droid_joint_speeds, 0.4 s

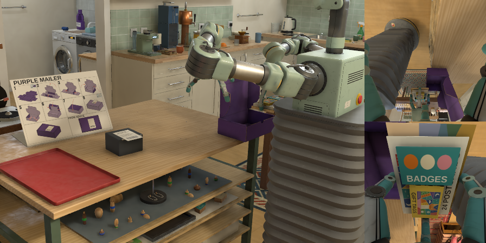R joints 97 34 -91 134 -118 107 96, 345 -120 1059, 0 0 -100, -86 51 0, 125, tips 0 -69 149, 64 44 146, -55 34 146. L joints 114 61 -92 123 -99 108 60, 378 242 1169, 0 -21 -98, 86 49 -10, 142, tips 0 109 127, 95 -55 129, -95 -55 129. Torso joints 440. Base. Camera -640 1621 1587, 62 -72 -30, -75 -66 3

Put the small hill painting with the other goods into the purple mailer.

[0.00, -0.02, 0.00, 0.00, 0.00, 0.01, 0.01, 0.23, 0.000, 0.000, 0.000, 0.000, 0.000, 0.000, 0.000, 0.000, 0.000, 0.00, 0.02, 0.00, 0.00, 0.00, 0.00, -0.02, 0.00, 0.000, 0.000, 0.000, 0.000, 0.000, 0.000, 0.000, 0.000, 0.000, 0.000, 0.020, -0.203, -0.022]
